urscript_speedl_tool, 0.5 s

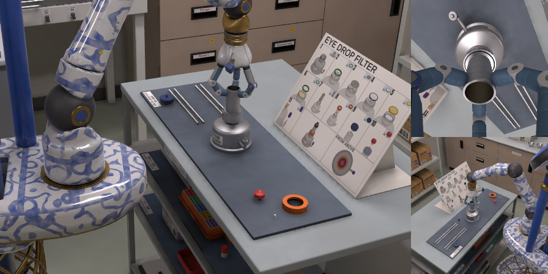R 92 790 1637, 0 100 0, -76 0 64, 32, tips 0 -24 132, 21 12 132, -21 12 132. Base. Camera 949, 1 49 87, 100 -2 0

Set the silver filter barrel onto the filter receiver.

speedl(in_tool([0.000, 0.000, 0.001, 0.00, 0.00, 0.00]), a=5)
rq_move(3)
set_thumb([0.000, -0.128, 0.040])
set_index([0.120, 0.065, 0.045])
set_middle([-0.118, 0.067, 0.046])
set_base([0.000, 0.000, 0.000])
